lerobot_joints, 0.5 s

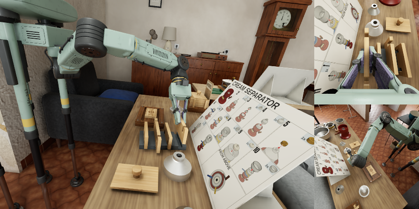R joints 50 115 -105 92 -100 97 120, 791 -209 105, 9 -65 -76, -99 -14 0, 11. Torso joints 541. Base. Camera 692 -746 368, 0 93 -37, 99 4 10
{"j1.pos": 50.0, "j2.pos": 115.1, "j3.pos": -104.5, "j4.pos": 92.2, "j5.pos": -100.1, "j6.pos": 96.6, "j7.pos": 120.4, "grip.pos": 9, "t1.pos": 540.9, "forward.pos": 0.0, "left.pos": 0.0, "turn_left.pos": 0.0}

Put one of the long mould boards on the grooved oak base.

{"j1.pos": 47.4, "j2.pos": 117.1, "j3.pos": -96.3, "j4.pos": 95.6, "j5.pos": -95.4, "j6.pos": 108.2, "j7.pos": 126.8, "grip.pos": 0, "t1.pos": 541.0, "forward.pos": 0.1, "left.pos": 0.0, "turn_left.pos": 0.0}
